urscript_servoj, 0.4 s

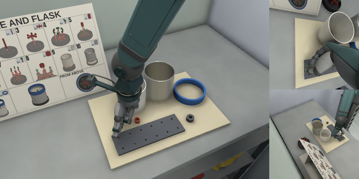R joints -33 62 94 23 85, 464 307 31, -37 47 -80, 50 -62 -60, 6, tips 21 19 124, 20 39 114, 5 40 64. Torso joints 817. Base. Camera 131 447 573, 61 -34 -72, -50 -87 -1
servoj([-0.5809, 1.0838, 1.6475, 0.4077, 1.4810])
rq_move(240)
set_thumb([0.021, 0.019, 0.124])
set_index([0.020, 0.039, 0.114])
set_middle([0.005, 0.040, 0.064])
set_torso([0.817])
set_base([0.000, 0.000, 0.0000])

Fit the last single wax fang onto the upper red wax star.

servoj([-0.5798, 1.1265, 1.6147, 0.3995, 1.4336])
rq_move(241)
set_thumb([0.020, 0.020, 0.124])
set_base([0.000, 0.000, -0.0002])
